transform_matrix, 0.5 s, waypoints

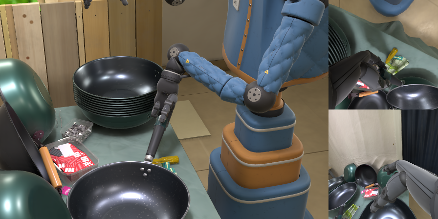R 550 -128 418, 6 76 -64, 99 4 14, 96, tips 17 -13 122, 29 106 123, 6 107 125, -18 107 121. L 453 197 135, 49 80 -34, -5 42 91, 29, tips 16 -23 124, 26 -69 125, 6 -68 125, -13 -42 57. Camera 828 1543 1008, -24 -83 -51, -96 27 1
right matrix: -0.139 0.988 0.061 0.550 0.643 0.043 0.765 -0.128 0.753 0.145 -0.641 0.418; gripper: 0.096; thumb: 0.017 -0.013 0.122; index: 0.029 0.106 0.123; middle: 0.006 0.107 0.125; ring: -0.018 0.107 0.121
left matrix: -0.869 -0.046 0.493 0.453 0.432 0.417 0.800 0.197 -0.243 0.908 -0.343 0.135; gripper: 0.029; thumb: 0.016 -0.023 0.124; index: 0.026 -0.069 0.125; middle: 0.006 -0.068 0.125; ring: -0.013 -0.042 0.057

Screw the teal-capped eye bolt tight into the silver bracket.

right matrix: -0.139 0.988 0.061 0.550 0.643 0.043 0.765 -0.128 0.753 0.146 -0.641 0.419
left matrix: -0.869 -0.045 0.493 0.453 0.432 0.418 0.800 0.197 -0.242 0.907 -0.344 0.135; gripper: 0.044; thumb: 0.017 -0.017 0.124; index: 0.026 -0.075 0.125; middle: 0.006 -0.076 0.125; ring: -0.013 -0.040 0.064
